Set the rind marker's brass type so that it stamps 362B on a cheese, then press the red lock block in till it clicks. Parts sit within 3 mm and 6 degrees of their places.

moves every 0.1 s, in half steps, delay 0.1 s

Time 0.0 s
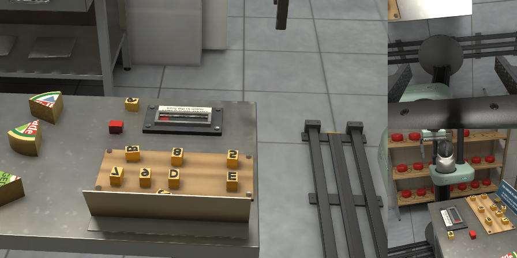C536 R549636542500600500507500600110e629557505

hold
R490506495500494500500
R476516487500484500500
R455528476500472500500
R439538467500460500500
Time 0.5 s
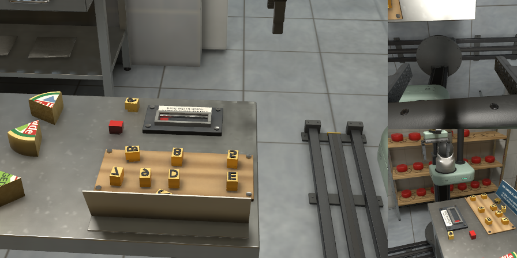C536 R545639540500600500498500600110e627557505

R425548459500452500500
R417552454500446500460
R410556452501442502460
R409556450501442502460
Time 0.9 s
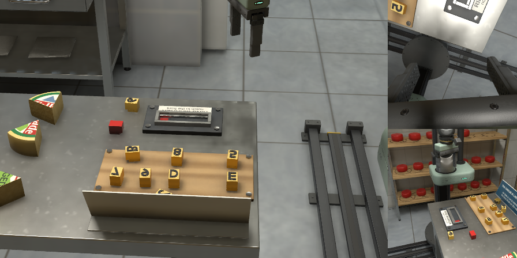C536 R528649531501600500461500592074e611559505

R412556452500444500476
R410556452498442501500
R408556453499442503500
R410556452501442502500
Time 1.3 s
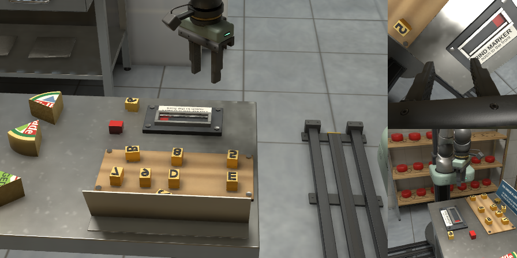C536 R508662520501600500425501566046e591566505

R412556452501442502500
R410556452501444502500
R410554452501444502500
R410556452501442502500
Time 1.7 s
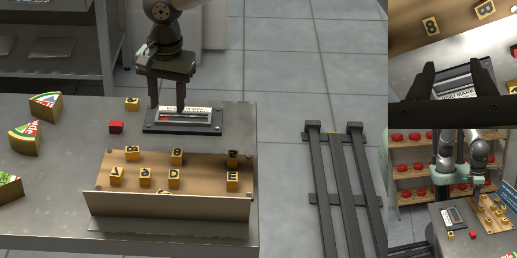C536 R488675509501600500404500527046e573577504

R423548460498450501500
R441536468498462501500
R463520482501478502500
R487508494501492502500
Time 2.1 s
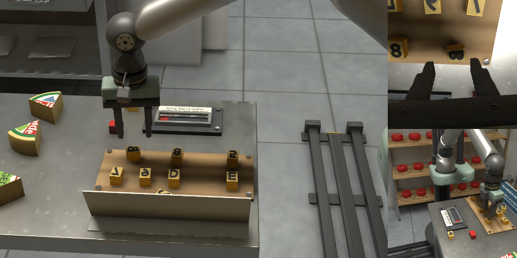C536 R473684501501600500400501492046e558592504

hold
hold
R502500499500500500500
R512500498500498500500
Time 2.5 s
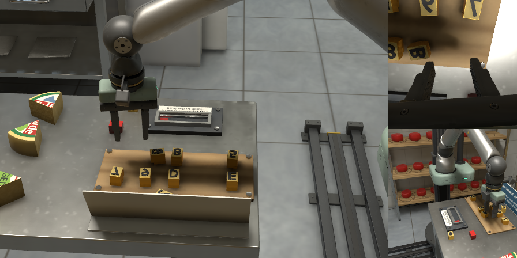C536 R472685501500600500400500491046e556593504

R524500495500496500492
R537498495500494500500
R547500493500492500500
R545500494500494500500
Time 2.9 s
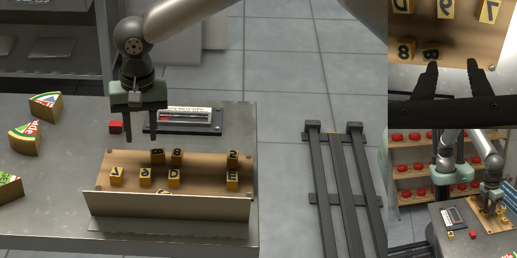C536 R478685500500600500401500487038e560589504

R535500496500496500500
R518500498
hold
hold
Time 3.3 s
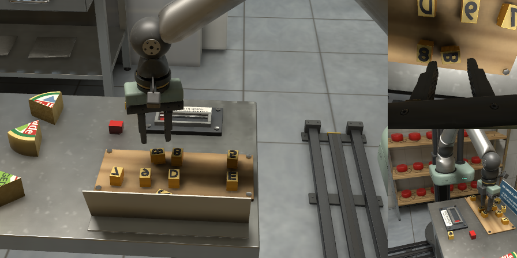C536 R485685499500600500401500484038e565584504

R500526500
R500552500
R500552500
R500534500
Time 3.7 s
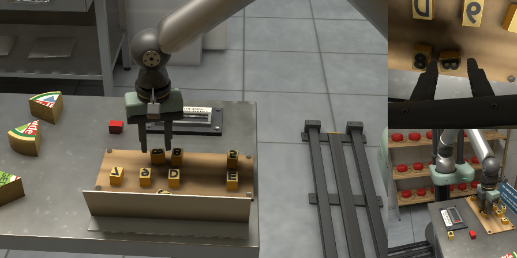C536 R484692499500600500401500484038e563586504

R500518500
hold
hold
R500498500500500500482
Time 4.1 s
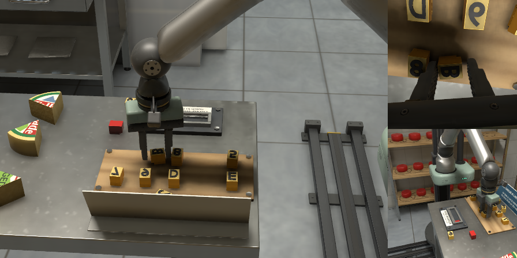C536 R485695499500600500401500484038e561588504

hold
hold
hold
R500494500
R500462500
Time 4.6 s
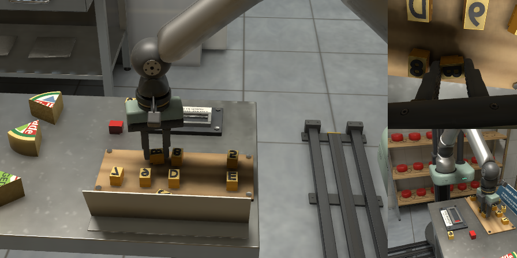C536 R485695499500600500401500484029e561588504

R500434500
R500450500
R500484500
hold
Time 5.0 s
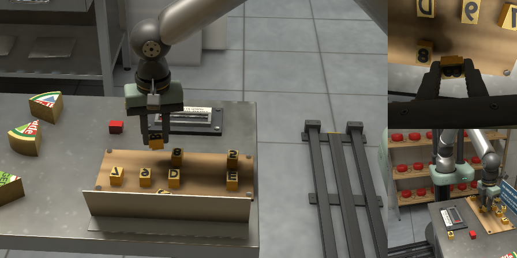C536 R484686499500600500401500484029e564584504

hold
R505498509500512500500e505496492
R511496519500526500500
R521496528500544500500
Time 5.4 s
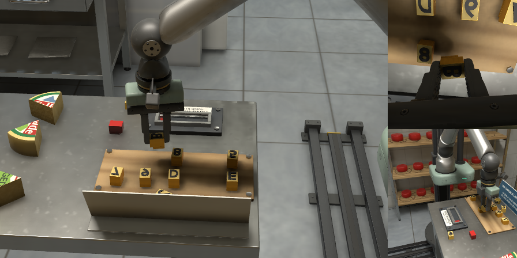C536 R485686500500600500400500491029e565584503

R528498541500560500500
R533498550500572500500
R536498553500580500500
R539500554500582500500
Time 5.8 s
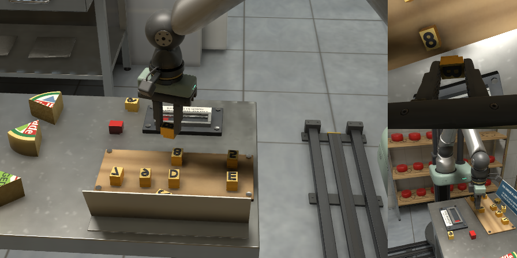C536 R492685510500600500408500539029e569580503

R539500554500582500500
R540498556499582498500
R537498555499582498500
R537500555500582500500
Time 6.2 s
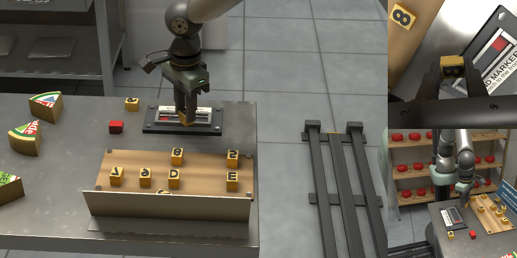C536 R501685522500600500449500586029e573577504

R536500553502578499500
R530498542500562500500
R522500530500546500500
R513502517500524500500
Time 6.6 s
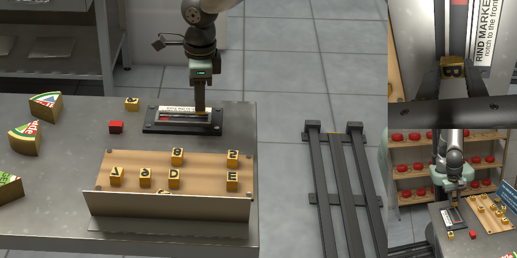C536 R508685532500600500500500600029e576575504

R501500504500506500500
hold
hold
R498518501
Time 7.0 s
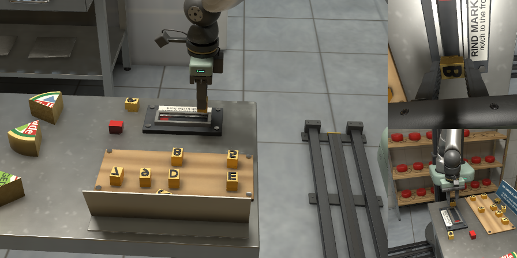C536 R509685533500600500507500600029e577574504

R498536501
R498536501
R501526502e483510495
R503518501
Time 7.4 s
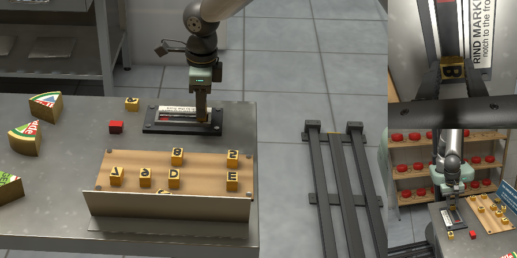C536 R508692533500600500507500600029e574577505

R504514499
hold
hold
R502500499500500500517
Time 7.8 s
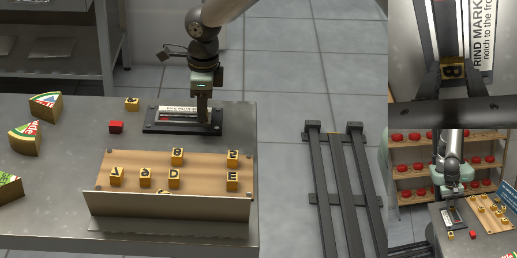C536 R509694534500600500507500600029e572578504

hold
hold
hold
R500496500
R500480500
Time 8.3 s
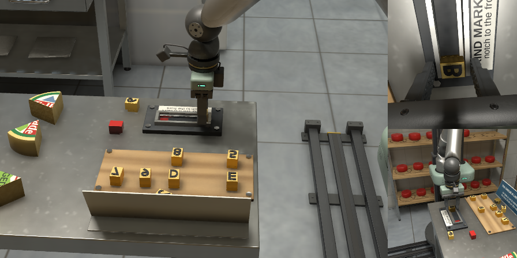C536 R509694534500600500507500600046e572577504

R499466498500502500500
R495472487500512500500
R491488469500526500500
R484496446499546498500
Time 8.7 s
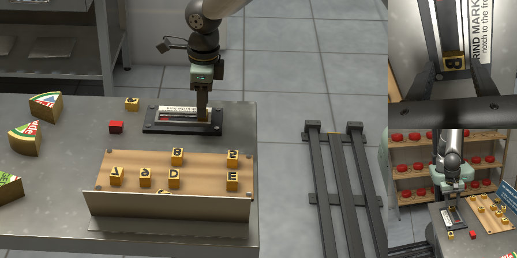C536 R509689532499600500511500599046e575576503

R479500425499566498500
R471502409500582500500
R470500400500590500500
R470496396498592501500
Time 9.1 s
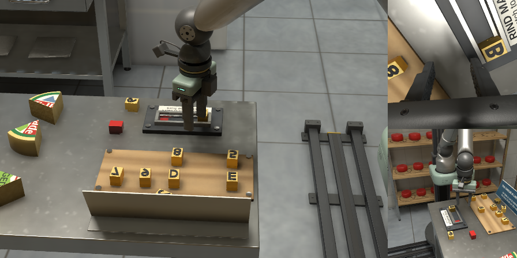C536 R504689517500600500556500583046e573577492

R468496395498592501500
R468496397500594500500
R470498396500594500500
R470498396500592500500e499538422
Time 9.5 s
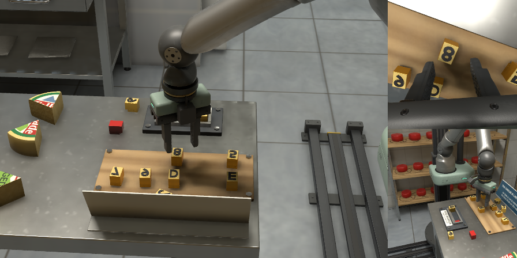C536 R497688494500600500596500526046e572582476

R470496400500590500500
R476498417501574502500
R484498444499552503500
R490500472498528501500
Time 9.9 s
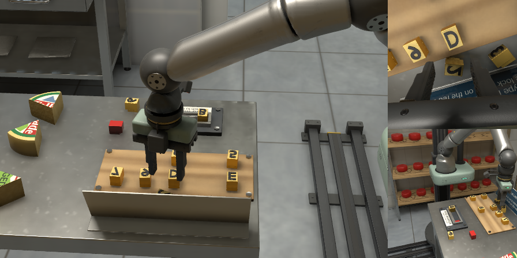C536 R491687472500600501593500462046e572590460

hold
R500500500
hold
R500504500
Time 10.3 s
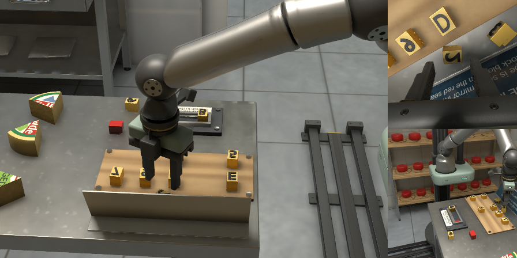C536 R489687468500600500587500451046e572592458

R501528502500498500500
R501550502
R500548500500498500500
R501534497
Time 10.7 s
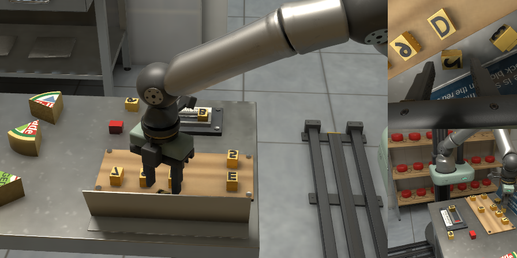C536 R489693469500600500588500452046e570594458

R500516500
hold
R500500500
R500500500500500500474
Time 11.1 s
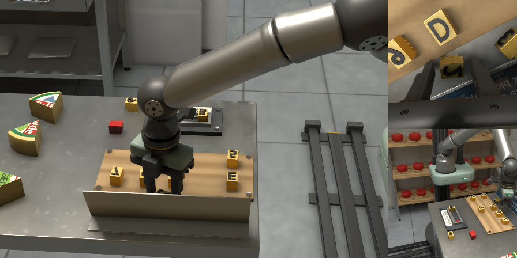C536 R489697469500600500588500453046e568596457

hold
hold
R500500500
R500494500
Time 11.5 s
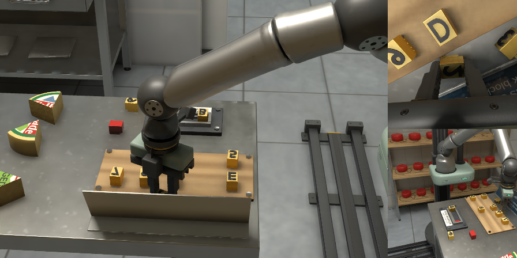C536 R489697468500600500588500453029e568596457

R500464500
R500434500
R500450500
R499484498
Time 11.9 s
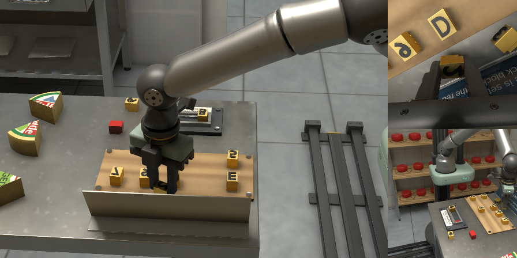C536 R490690469500600500588500452029e571593458

hold
hold
R504490516500486500500
R509482535500470500500
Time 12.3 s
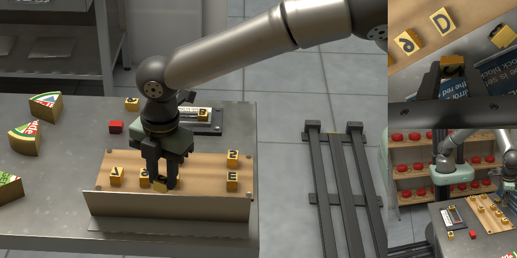C536 R489688468500600500588500453029e571592458

R513486557500452500500
R515496575500434500500
R517498592500420500500e497472556
R521498603500412500500
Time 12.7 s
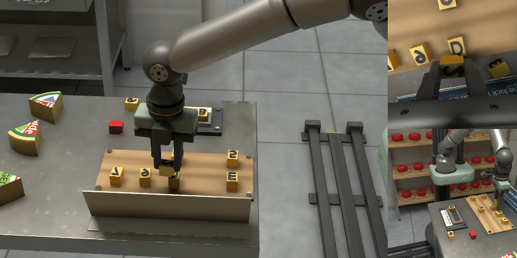C536 R492686480500600500599500487029e572586467

R521500603500410500500
R521498603502410499500
R521498603502408499500
R521498603500408500500
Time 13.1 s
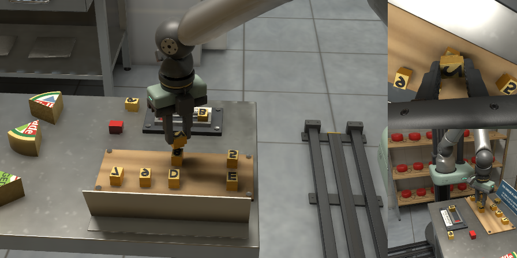C536 R497686503500600500585500553029e571581482

R522500605500408500500
R520498599500412500500
R517500581500428500500
R513500557502448499500
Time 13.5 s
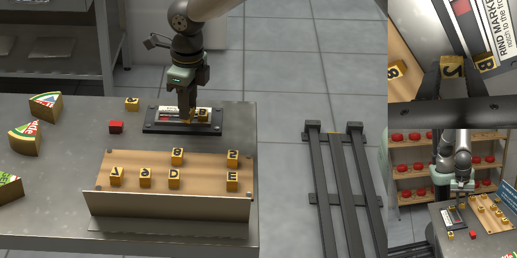C536 R501686526500600500531500595029e572578499

R507500530502472499500
hold
hold
hold
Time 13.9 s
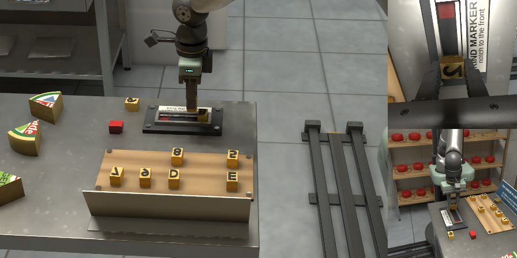C536 R503686534500600500507500600029e572577504

R500518500
R500534500
R502536499
R502528499
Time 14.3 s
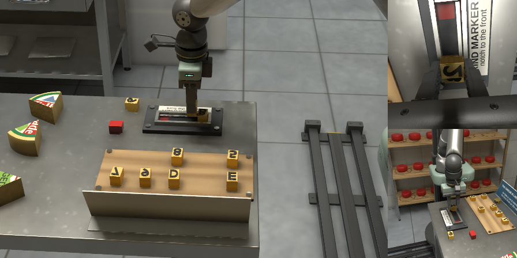C536 R503690534500600500507500600029e571579504

R502518499
R504512499
hold
hold
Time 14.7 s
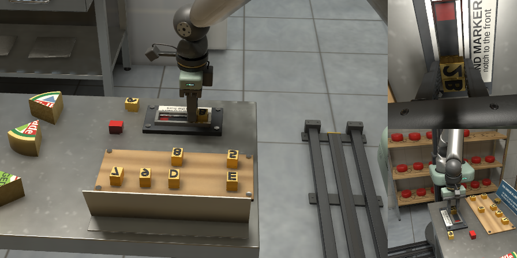C536 R504694534500600500507500600029e569580505

R502502499500500500517
hold
hold
hold
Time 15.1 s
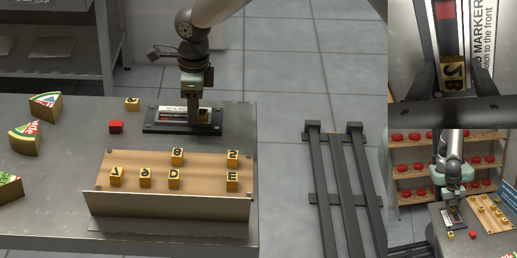C536 R504695534500600500507500600046e569580505

R500496500
R498480501
R498466501500498500500e512490493
R491472505500488500500e506496498
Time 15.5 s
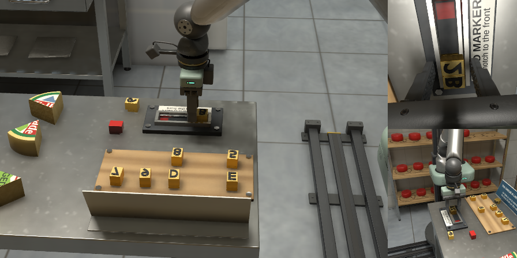C536 R504692534500600500507500600046e570579505

R480484509500476500500
R463494516500458500500
R449498523500440500500
R438500527500428500500
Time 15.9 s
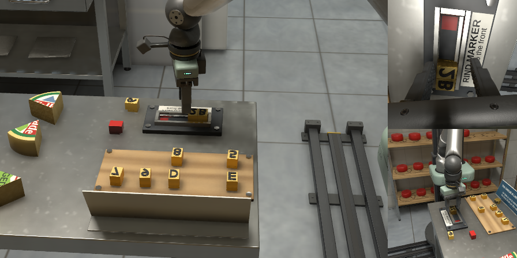C536 R498688537500600500482500598046e569580506

R432498529500420500500
R428496531500416500500
R429496533500416500500
R429496533500418500500
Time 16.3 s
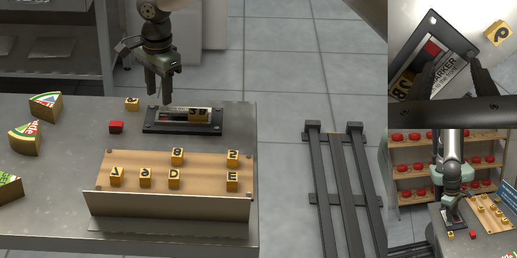C536 R482688543500600500428500569046e561590516

R432496529501420502500
R445498524501434502500
R461498516501454502500
R479498508501476502500
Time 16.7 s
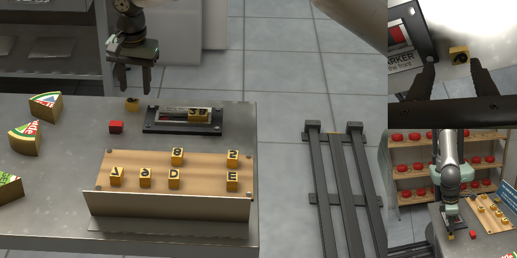C536 R469687550500600500402500522046e553602524

hold
hold
hold
R498528501
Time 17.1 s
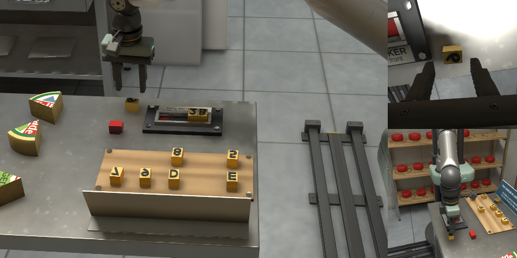C536 R467687550500600500401500515046e552605525

R498552501
R500552500
R500534500500500500500
R500518500
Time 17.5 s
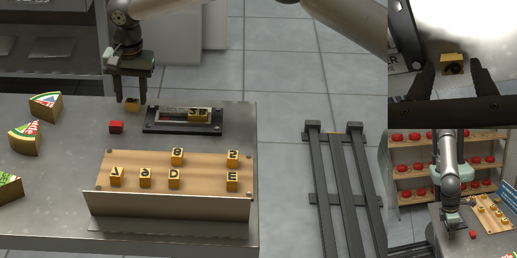C536 R467696550500600500401500515046e550608526

hold
hold
R502498499500500500474
R500500500
